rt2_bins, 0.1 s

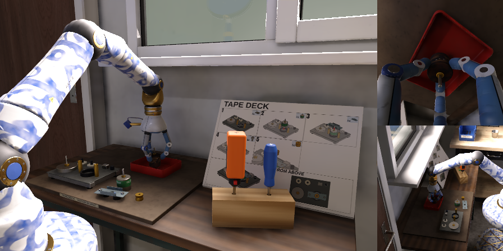R 541 275 67, -1 0 -100, 92 40 -1, 36, tips 0 -26 146, 22 13 146, -23 14 146. Base. Camera 45 -561 377, 60 77 -20, 79 -62 -1

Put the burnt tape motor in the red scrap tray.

0 129 128 125 128 128 128 217 128 128 128 128 128 128 128 128 128 128 128 128
